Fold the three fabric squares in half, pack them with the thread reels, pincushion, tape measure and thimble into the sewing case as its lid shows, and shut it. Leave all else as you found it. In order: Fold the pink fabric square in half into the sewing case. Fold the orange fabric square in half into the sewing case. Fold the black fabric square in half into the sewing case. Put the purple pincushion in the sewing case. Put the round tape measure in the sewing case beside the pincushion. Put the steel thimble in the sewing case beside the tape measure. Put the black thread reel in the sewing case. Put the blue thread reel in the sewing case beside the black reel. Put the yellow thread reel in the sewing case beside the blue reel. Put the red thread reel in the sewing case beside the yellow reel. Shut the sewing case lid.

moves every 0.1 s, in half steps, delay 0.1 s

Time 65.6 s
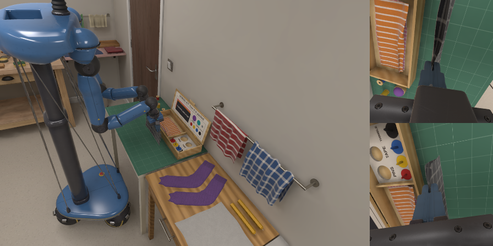C537 R475730535519598511415522452002e395698497 L456730570519598511415522452003e369692581

R515490561505500493500 L515490561505500493500
R517490561503500494500 L517492561505500493500
R519492559503500494500 L521492558503500494500
R523494554505500493500 L523492556503500494500
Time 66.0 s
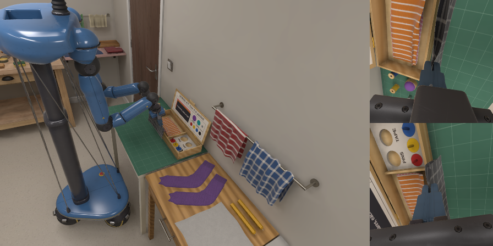C537 R478728549524596514416528453002e400697501 L459728583524596514416527453003e369692585

R525494552505500493500 L525494552505500493500
R528494550503500494500 L528496550505500493500
R530498546503498494500 L532498545503500494500
R536500545503500494500 L536498545503500494500
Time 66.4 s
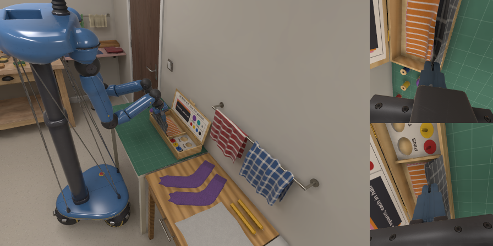C537 R484727561528594516418533454002e406696506 L464727595528595517418533454003e371692588

R540500545504500496500 L540500545503500494500
R544500544504500496500 L544502544
R548502546504500496500 L546502546502500496500
R548504544502500496500 L548502546504498496500
